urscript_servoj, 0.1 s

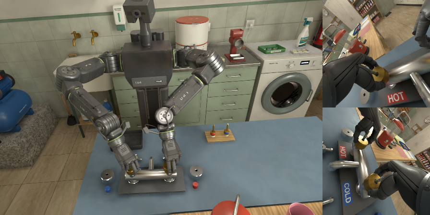R joints 103 28 -119 83 94 -34 15, 617 -74 91, 0 -2 -100, 76 65 -1, 37, tips 11 14 104, 21 64 105, 6 64 105, -8 36 47, -18 36 42. L joints 109 16 -128 87 70 -56 95, 620 77 91, 0 -1 -100, -97 -23 0, 37, tips 13 -14 104, 19 -64 105, 4 -63 105, -8 -34 48, -18 -34 44. Torso joints 680. Base. Camera 1136 67 735, -82 -1 -57, 3 100 -6
servoj([1.7906, 0.4963, -2.0757, 1.4533, 1.6419, -0.5876, 0.2693]) # right
rq_move(138) # right
set_thumb([0.011, 0.014, 0.104]) # right
set_index([0.021, 0.064, 0.105]) # right
set_middle([0.006, 0.064, 0.105]) # right
set_ring([-0.008, 0.036, 0.047]) # right
set_little([-0.018, 0.036, 0.042]) # right
servoj([1.9090, 0.2829, -2.2350, 1.5179, 1.2186, -0.9711, 1.6634]) # left
rq_move(138) # left
set_thumb([0.013, -0.014, 0.104]) # left
set_index([0.019, -0.064, 0.105]) # left
set_middle([0.004, -0.063, 0.105]) # left
set_ring([-0.008, -0.034, 0.048]) # left
set_little([-0.018, -0.034, 0.044]) # left
set_torso([0.680])
set_base([0.000, 0.000, 0.0000])

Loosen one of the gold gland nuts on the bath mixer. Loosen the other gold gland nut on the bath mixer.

servoj([1.5590, 0.4867, -1.7290, 1.1688, 2.0566, -0.9039, -0.7699]) # right
rq_move(184) # right
set_thumb([0.016, 0.050, 0.091]) # right
set_index([0.018, 0.044, 0.100]) # right
set_middle([0.005, 0.045, 0.098]) # right
set_ring([-0.009, 0.036, 0.047]) # right
servoj([1.8461, 0.1224, -2.1963, 1.3064, 1.3766, -1.3175, 2.0092]) # left
rq_move(185) # left
set_thumb([0.017, -0.051, 0.091]) # left
set_index([0.018, -0.045, 0.101]) # left
set_middle([0.004, -0.044, 0.098]) # left
set_base([0.000, 0.000, -0.0002])
